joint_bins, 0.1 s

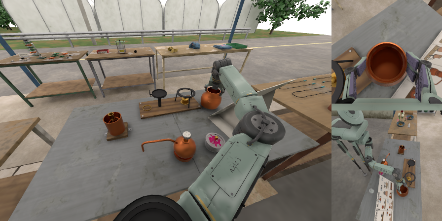R joints 72 100 -84 58 -99 71 29, 809 -522 931, 41 -35 -84, -64 -77 0, 89. Torso joints 585. Base. Head -15 40. Camera 239 -23 1324, 74 -20 -64, -26 -97 0

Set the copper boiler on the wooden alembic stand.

124 133 130 122 131 133 125 169 128 128 128 128 128 128
